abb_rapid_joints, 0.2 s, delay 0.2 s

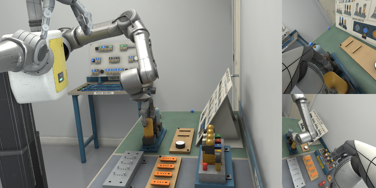R joints 156 133 -97 121 -65 107 -172, 264 -422 522, 0 0 -100, 94 34 0, 104, tips 9 -10 133, 25 112 135, 7 113 135, -11 113 131. L joints 108 3 -110 79 -80 88 -20, 482 -90 123, 0 0 -100, -35 -94 0, 43, tips 14 -21 134, 26 -80 135, 7 -80 135, -11 -44 71. Torso joints 811. Base. Camera 464 -1282 535, 0 97 -24, 100 -2 -8
T_ROB_R: MoveAbsJ [155.8,133.5,-97.1,120.6,-64.9,106.6,-172.0], vmax, fine, tool0;
T_ROB_R: g_MoveTo 103.7;
T_ROB_R: Set_thumb [8.8,-10.0,133.1];
T_ROB_R: Set_index [24.9,112.3,134.9];
T_ROB_R: Set_middle [6.5,112.7,135.3];
T_ROB_R: Set_ring [-11.4,113.1,131.3];
T_ROB_L: MoveAbsJ [108.3,2.6,-110.3,78.8,-79.9,87.7,-19.7], vmax, fine, tool0;
T_ROB_L: g_MoveTo 42.9;
T_ROB_L: Set_thumb [13.8,-21.2,134.0];
T_ROB_L: Set_index [25.9,-80.2,135.4];
T_ROB_L: Set_middle [6.6,-80.5,135.4];
T_ROB_L: Set_ring [-10.6,-43.5,71.4];
Set_torso [810.9];
Set_base [0.0,0.0,0.0];

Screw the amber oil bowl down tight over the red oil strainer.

T_ROB_R: MoveAbsJ [155.8,133.5,-97.1,120.6,-64.8,106.7,-171.9], vmax, fine, tool0;
T_ROB_R: Set_thumb [8.8,-9.9,133.1];
T_ROB_R: Set_index [24.9,112.2,134.9];
T_ROB_R: Set_ring [-11.4,113.1,131.4];
T_ROB_L: MoveAbsJ [100.5,2.8,-110.3,62.0,-58.0,95.9,7.9], vmax, fine, tool0;
T_ROB_L: g_MoveTo 42.6;
T_ROB_L: Set_thumb [14.2,-21.0,134.0];
T_ROB_L: Set_index [25.8,-79.9,135.4];
T_ROB_L: Set_middle [6.6,-80.1,135.3];
T_ROB_L: Set_ring [-10.6,-43.5,70.8];
